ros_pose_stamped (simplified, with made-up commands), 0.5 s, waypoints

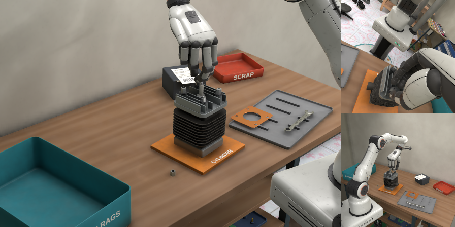R 554 165 220, 1 0 -100, -100 -5 -1, 13, tips 21 49 176, 34 84 178, 9 84 177, -14 57 94, -30 56 84. Base. Camera -661 964 904, 75 -44 -49, -49 -87 2
pose: {position: {x: 0.5538, y: 0.1645, z: 0.2200}, orientation: {x: -0.723, y: 0.691, z: -0.004, w: 0.001}}
gripper: {position: 0.0133}
thumb: {thumb_x: 0.0211, thumb_y: 0.0492, thumb_z: 0.1764}
index: {index_x: 0.0338, index_y: 0.0840, index_z: 0.1783}
middle: {middle_x: 0.0088, middle_y: 0.0836, middle_z: 0.1775}
ring: {ring_x: -0.0140, ring_y: 0.0569, ring_z: 0.0939}
little: {little_x: -0.0302, little_y: 0.0556, little_z: 0.0841}
base: {forward: 0.0000, left: 0.0000, turn_left: 0.000}

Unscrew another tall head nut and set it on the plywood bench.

pose: {position: {x: 0.5539, y: 0.1635, z: 0.2070}, orientation: {x: -0.562, y: 0.827, z: 0.003, w: 0.003}}
gripper: {position: 0.0035}
thumb: {thumb_x: 0.0211, thumb_y: 0.0548, thumb_z: 0.1764}
index: {index_x: 0.0338, index_y: 0.0770, index_z: 0.1779}
middle: {middle_x: 0.0088, middle_y: 0.0795, middle_z: 0.1775}
ring: {ring_x: -0.0141, ring_y: 0.0575, ring_z: 0.0933}
little: {little_x: -0.0304, little_y: 0.0562, little_z: 0.0835}
